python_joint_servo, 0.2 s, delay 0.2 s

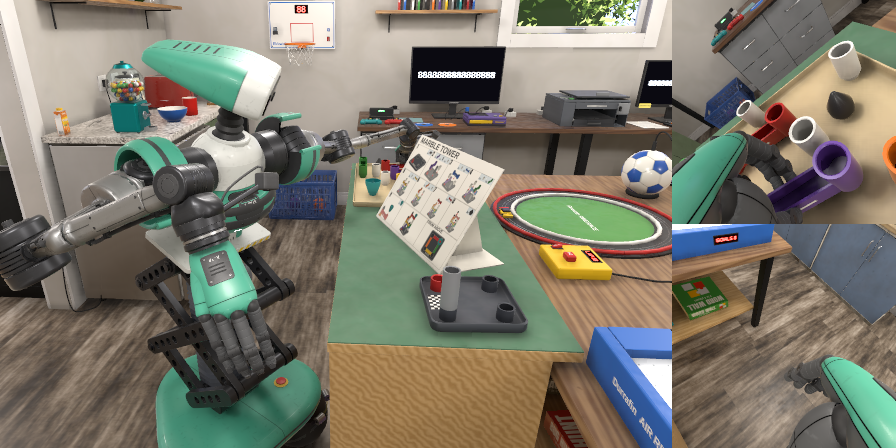R joints 88 72 -48 102 -104 91 -119, 560 -349 951, -7 33 -94, 85 -48 -24, 96, tips 15 -12 123, 21 106 124, 4 106 125, -13 107 122, -28 104 102. L joints 148 112 -102 42 29 -75 57, 72 914 802, 1 0 -100, 58 -82 0, 20, tips 15 -29 124, 25 -64 125, 7 -64 125, -10 -40 61, -21 -40 55. Torso joints 131. Base. Camera 992 -705 1338, -58 72 -38, 78 62 0
right.servo_j([1.537, 1.254, -0.845, 1.786, -1.811, 1.594, -2.077])
right.gripper.move(0.096)
right.move_thumb(0.015, -0.012, 0.123)
right.move_index(0.021, 0.106, 0.124)
right.move_middle(0.004, 0.106, 0.125)
right.move_ring(-0.013, 0.107, 0.122)
right.move_little(-0.028, 0.104, 0.102)
left.servo_j([2.586, 1.954, -1.780, 0.730, 0.512, -1.312, 1.000])
left.gripper.move(0.020)
left.move_thumb(0.015, -0.029, 0.124)
left.move_index(0.025, -0.064, 0.125)
left.move_middle(0.007, -0.064, 0.125)
left.move_ring(-0.010, -0.040, 0.061)
left.move_little(-0.021, -0.040, 0.055)
torso.move(0.131)
base.move(0.000, 0.000, 0.000)

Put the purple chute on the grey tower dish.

left.servo_j([2.506, 1.899, -1.601, 0.717, 0.471, -1.390, 0.932])
left.gripper.move(0.006)
left.move_thumb(0.018, -0.051, 0.117)
left.move_index(0.022, -0.051, 0.121)
left.move_middle(0.005, -0.052, 0.121)
left.move_ring(-0.010, -0.041, 0.057)
left.move_little(-0.021, -0.041, 0.051)
